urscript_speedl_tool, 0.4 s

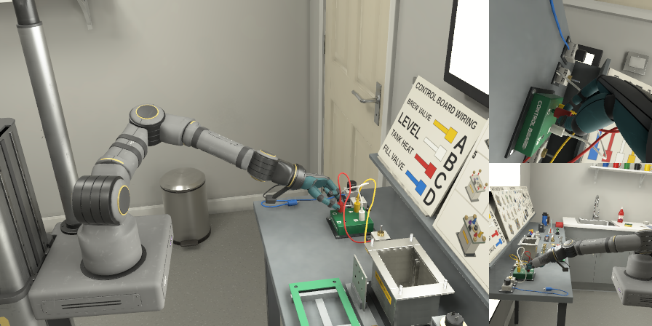R 196 665 1076, 64 58 -50, 64 -4 77, 2, tips 12 30 104, 13 51 105, 6 38 53. Base. Camera 718, -3 45 89, 100 6 0

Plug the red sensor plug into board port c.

speedl(in_tool([0.004, 0.000, 0.004, 0.00, 0.00, 0.00]), a=5)
rq_move(255)
set_thumb([0.000, 0.000, 0.000])
set_index([0.000, 0.000, 0.000])
set_middle([0.000, 0.000, 0.000])
set_base([0.000, 0.000, 0.000])
